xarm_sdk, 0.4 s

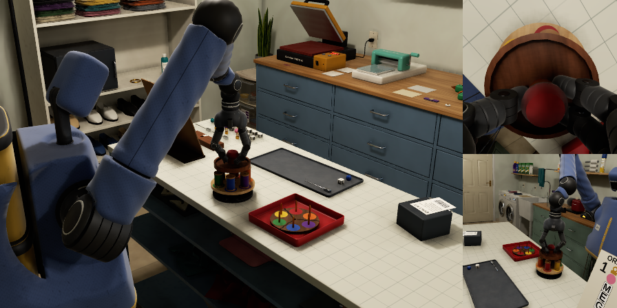R 624 234 142, 0 -1 -100, 89 -46 0, 18, tips 0 -20 175, 15 22 177, -15 19 176. Camera -105 -1404 899, 38 84 -38, 91 -41 -2
arm.set_servo_cartesian([623.6, 233.6, 142.0, 179.9, 0.4, 62.5])
arm.set_gripper_position(101)
arm.move_thumb(0.0, -20.4, 175.0)
arm.move_index(15.2, 21.6, 177.1)
arm.move_middle(-15.2, 18.7, 176.3)

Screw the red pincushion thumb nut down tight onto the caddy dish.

arm.set_servo_cartesian([624.8, 234.1, 139.9, 179.6, 0.2, 12.9])
arm.set_gripper_position(17)
arm.move_thumb(0.0, 5.4, 162.9)
arm.move_index(15.2, -1.9, 167.4)
arm.move_middle(-15.2, -0.7, 168.4)
